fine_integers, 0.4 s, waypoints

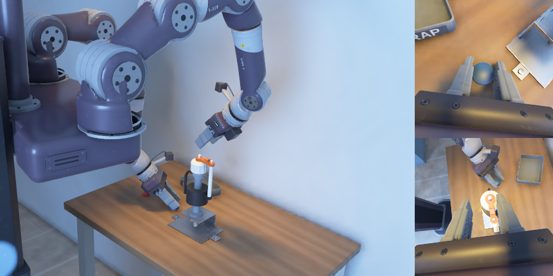R 429 -22 303, -12 66 -74, 98 17 0, 40. L 450 148 20, 52 -43 -74, -63 -78 1, 34. Base. Camera -337 -982 803, 58 72 -37, 79 -60 6
42924,-2207,30305,-16129,-19220,-6162,4026,45007,14765,2003,25630,-9041,9896,3421,0,0,0

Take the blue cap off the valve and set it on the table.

43223,-2084,29953,-16133,-19218,-6156,4026,44903,14701,1667,25655,-9056,9853,0,-10,18,0
